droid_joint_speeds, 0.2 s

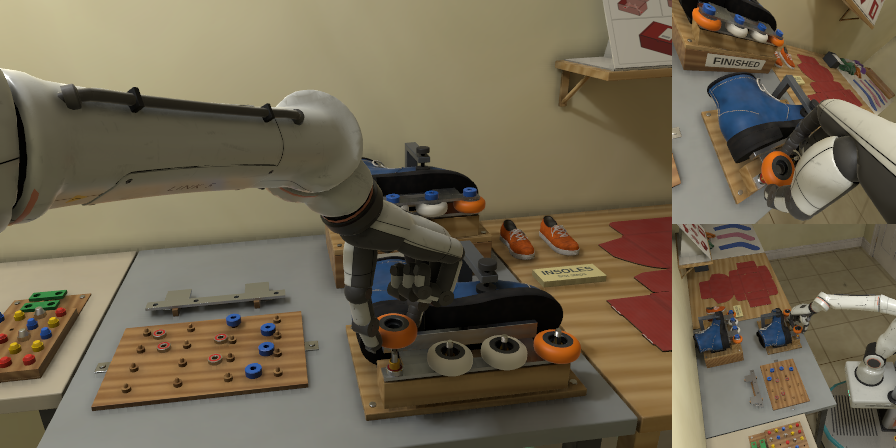R joints 20 -19 123 -29 48 15, 487 -176 133, 1 0 -100, 79 -62 0, 31, tips 21 31 177, 21 102 178, 9 64 89, -14 61 79, -31 59 72. Torso joints 318. Base. Camera -110 -239 516, 90 20 -38, 19 -98 -5

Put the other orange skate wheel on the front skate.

[0.01, 0.03, 0.18, 0.00, -0.23, 0.15, 0.88, 0.000, 0.000, 0.000, 0.000, 0.000, 0.000, 0.000, 0.000, 0.000, 0.000, 0.000, 0.000, 0.000, 0.000, 0.000, 0.000, 0.000, 0.000, 0.00]
